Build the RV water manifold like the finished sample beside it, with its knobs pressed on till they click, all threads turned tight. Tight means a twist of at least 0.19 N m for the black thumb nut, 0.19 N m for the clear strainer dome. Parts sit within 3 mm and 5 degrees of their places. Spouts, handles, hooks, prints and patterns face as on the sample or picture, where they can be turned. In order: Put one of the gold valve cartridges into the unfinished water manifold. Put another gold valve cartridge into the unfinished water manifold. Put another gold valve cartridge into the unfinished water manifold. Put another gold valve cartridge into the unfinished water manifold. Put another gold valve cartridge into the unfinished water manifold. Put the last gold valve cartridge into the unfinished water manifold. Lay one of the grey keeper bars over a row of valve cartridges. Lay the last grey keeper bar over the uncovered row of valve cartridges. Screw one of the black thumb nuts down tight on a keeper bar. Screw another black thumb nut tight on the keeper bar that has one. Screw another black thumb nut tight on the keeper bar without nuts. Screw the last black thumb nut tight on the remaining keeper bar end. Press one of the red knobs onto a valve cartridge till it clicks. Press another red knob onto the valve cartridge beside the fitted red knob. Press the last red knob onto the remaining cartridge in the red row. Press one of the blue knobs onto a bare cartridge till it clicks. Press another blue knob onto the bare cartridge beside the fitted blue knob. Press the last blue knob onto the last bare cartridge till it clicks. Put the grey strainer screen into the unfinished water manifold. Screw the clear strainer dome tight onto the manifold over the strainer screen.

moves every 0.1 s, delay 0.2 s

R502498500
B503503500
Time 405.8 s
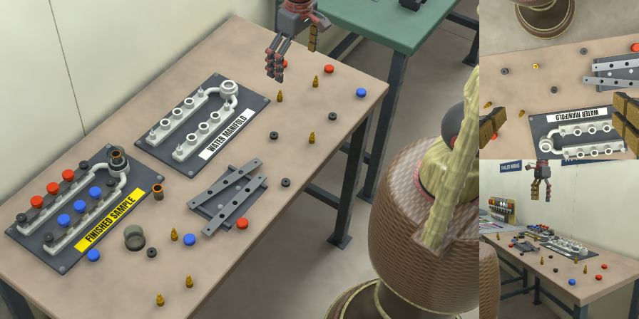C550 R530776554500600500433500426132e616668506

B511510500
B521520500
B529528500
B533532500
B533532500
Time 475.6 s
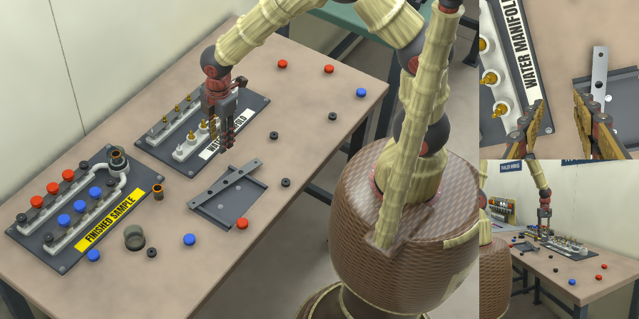C550 R484835541500600501568501427041e551688518

R516508478
R510506486
R506503493
hold
R501498500500501500500
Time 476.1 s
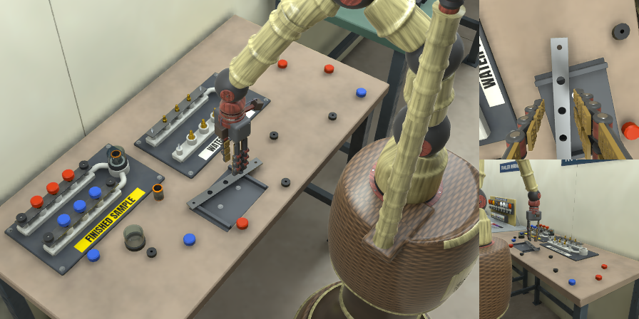C550 R492840528500600500565501424041e554686511

hold
hold
R501506500
R500514499500499500500
R500521499
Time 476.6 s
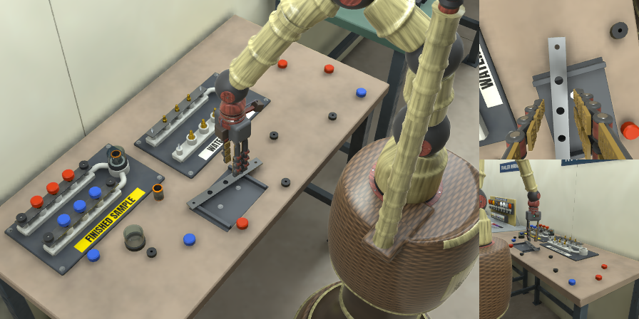C550 R492840528500600501564501424041e554686511

R500522499500500500460
R502520500
R502514500500500501500
R502506500
hold
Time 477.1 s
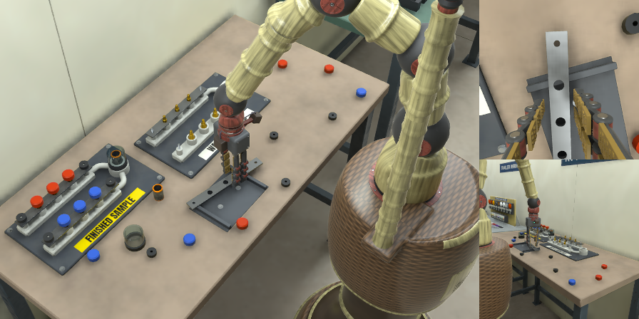C550 R491851527500600500565500424041e546692513

hold
hold
hold
hold
R501491501
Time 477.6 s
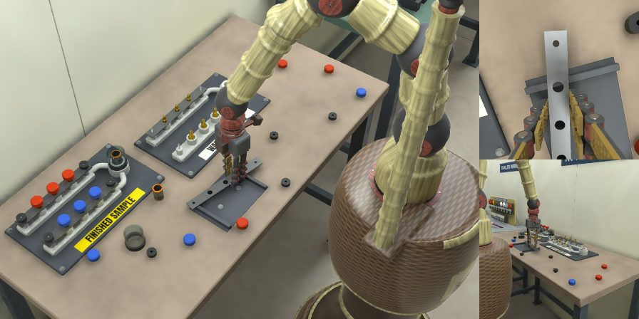C550 R492852527500600500565500424028e545693513

R500482503
R496474512500498500500
R493470523500497500500
R488471536499495500500
R485474544500494500500
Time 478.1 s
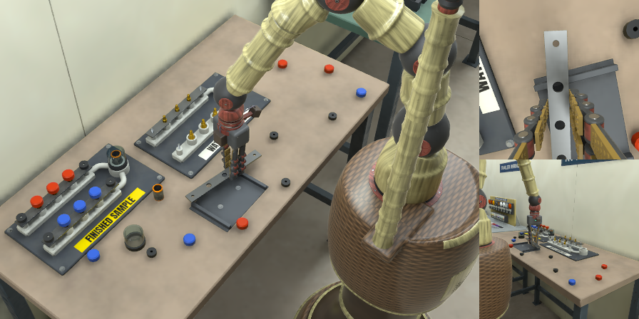C550 R490845531500600501566500425027e549690513

R483479548500494500500
R483483549501494501500
R483486550501493501500
R483488549501493501500
R485493545501494500500
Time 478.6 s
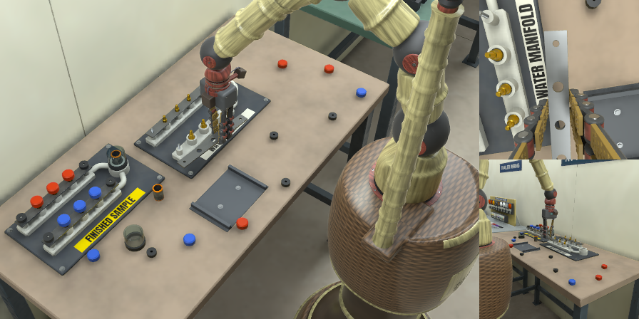C550 R482835555500600500574500433027e549690522

R487497538501495501500
R491502526500496501500
R495504515
R499503506
hold
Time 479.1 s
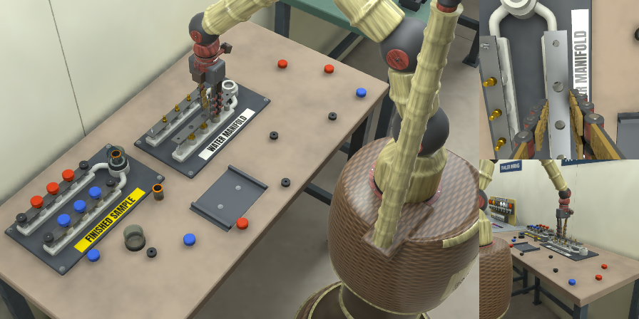C550 R475834574500600499580499440027e544695533

hold
hold
hold
R502502501500500500500
R502505501
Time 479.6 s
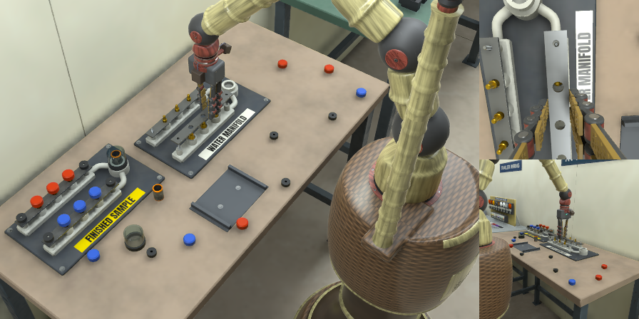C550 R474835575500600500580500440027e543696534

R502507500
R501507500
R502507499
R502507500
R502507500
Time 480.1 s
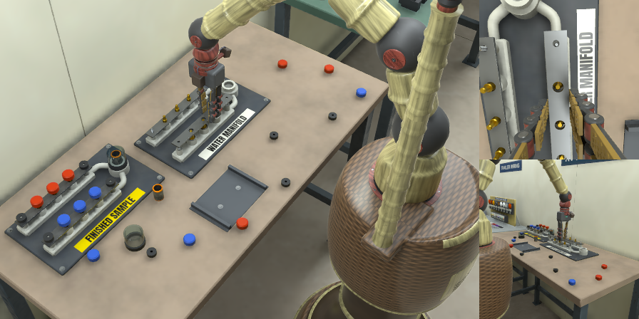C550 R474839575500600500580500440027e542698535

R501507500
R502507500
R501506500
R502503500
hold
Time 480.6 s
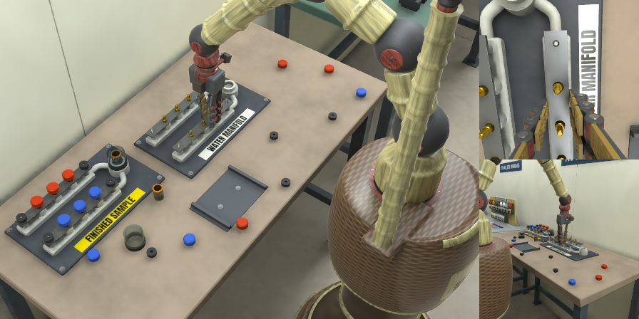C550 R474844575500600500580500440027e540700536

hold
R501500500500500500513
R501499500
Re493497503
hold
R502498500
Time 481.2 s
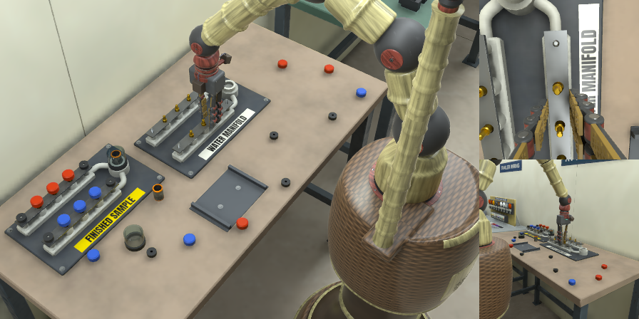C550 R474844575500600500580500440029e539701536

hold
hold
hold
hold
R501491500
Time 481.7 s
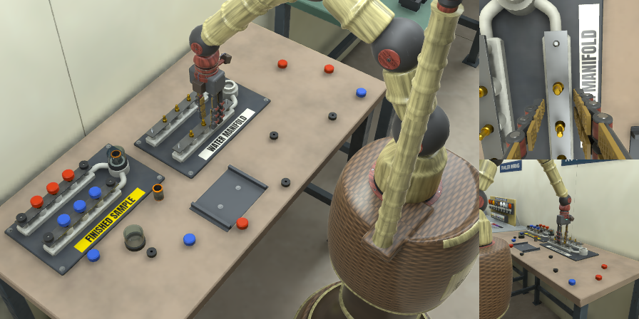C550 R474844575500600500580500440040e539700536

R502483500
R502475500
R504474500
R511477501500501500500
R521482503500503500500
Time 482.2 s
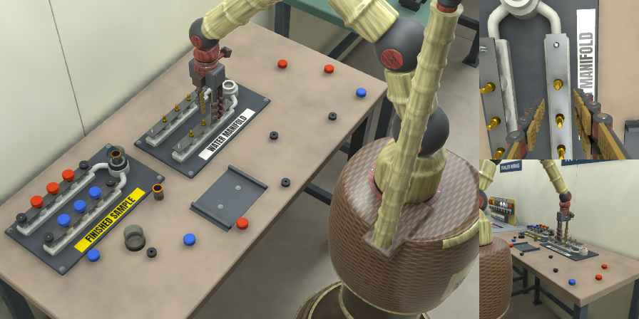C550 R475837576500600500580500440040e542697535

R535487506500505500500
R545491507500506500500
R552495508500507500500
R553498508500507500500
R553501508500507499500
